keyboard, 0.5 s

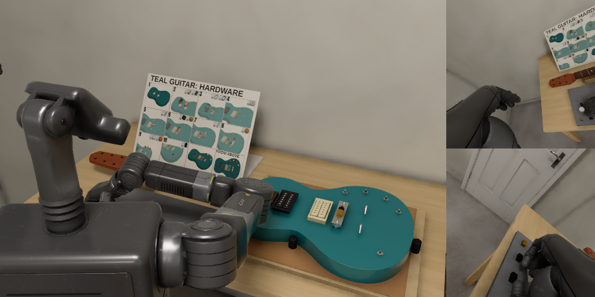R -356 803 987, -9 99 4, -91 -10 41, 11, tips 18 29 107, 17 66 108, 6 44 74, -10 40 66, -22 39 60. L -529 357 921, 1 100 1, -1 1 -100, 96, tips 15 12 123, 21 -106 124, 4 -106 125, -13 -107 122, -28 -104 102. Base. Camera 817, -1 51 86, 100 2 0

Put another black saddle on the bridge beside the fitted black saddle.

R> f16 s1
